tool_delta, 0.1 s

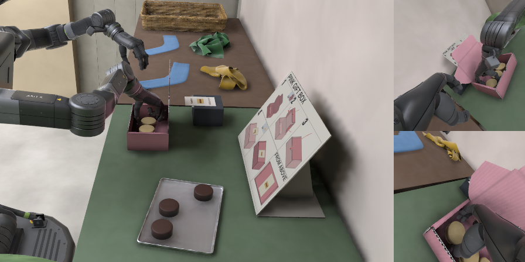R -135 730 1332, 0 100 0, 91 0 42, 63, tips 15 8 124, 24 86 126, 7 85 125, -10 41 65, -22 40 58. L -198 589 1478, 29 94 -18, -81 34 48, 52, tips 15 -13 124, 24 -80 125, 7 -80 125, -10 -40 66, -21 -39 60. Base. Camera 760, 3 50 86, 100 -6 0

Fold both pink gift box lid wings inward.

R500500463500500500501t500500500i500500500m500500500r500500500l501500501 L500500500500500500501t500500500i500500499m500500500r500500500l500500500 B500500500
